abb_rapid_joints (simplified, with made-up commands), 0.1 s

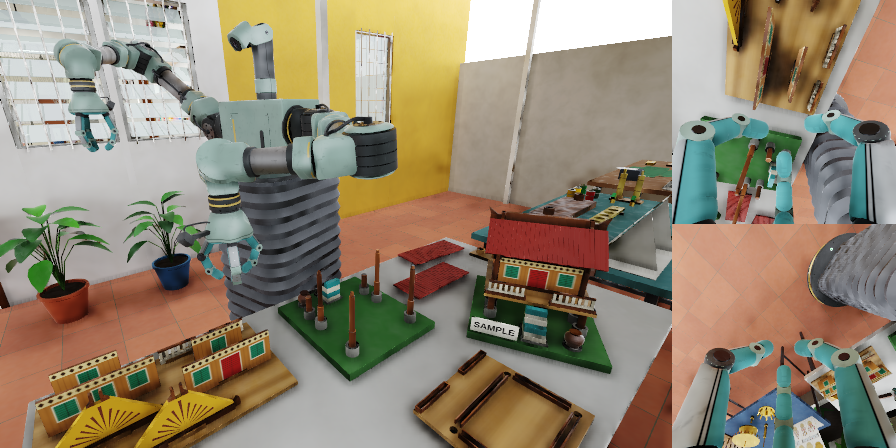R joints -13 130 21 113 -80 95 93, 375 -363 440, 0 0 -100, 0 100 0, 29, tips 0 -23 147, 20 11 147, -20 11 147. L joints 86 56 -93 122 -128 103 -29, 414 259 200, 0 0 -100, 45 -89 0, 42, tips 0 33 137, 23 -13 132, -24 -13 132. Torso joints 435. Base. Camera 798 789 530, -77 -54 -33, -57 82 -2
T_ROB_R: MoveAbsJ [-13.0,130.3,21.5,112.9,-80.4,94.6,93.2], v10, fine, tool0;
T_ROB_R: g_MoveTo 29.2;
T_ROB_R: Set_thumb [0.0,-22.6,146.9];
T_ROB_R: Set_index [19.5,11.3,146.5];
T_ROB_R: Set_middle [-19.5,11.3,146.5];
T_ROB_L: MoveAbsJ [85.8,55.6,-92.8,121.6,-127.9,103.3,-29.1], v10, fine, tool0;
T_ROB_L: g_MoveTo 42.2;
T_ROB_L: Set_thumb [0.0,33.2,137.4];
T_ROB_L: Set_index [23.2,-13.5,131.6];
T_ROB_L: Set_middle [-23.7,-13.4,131.8];
Set_torso [434.7];
Set_base [0.0,0.0,0.0];

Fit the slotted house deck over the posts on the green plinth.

T_ROB_R: g_MoveTo 29.5;
T_ROB_R: Set_index [19.8,11.5,146.7];
T_ROB_R: Set_middle [-19.8,11.5,146.7];
T_ROB_L: MoveAbsJ [84.7,62.0,-91.7,122.9,-128.2,103.6,-23.3], v300, fine, tool0;
T_ROB_L: g_MoveTo 40.9;
T_ROB_L: Set_thumb [0.0,28.6,132.9];
T_ROB_L: Set_index [24.2,-14.4,132.2];
T_ROB_L: Set_middle [-24.2,-13.9,132.6];
Set_base [0.2,-0.1,0.0];
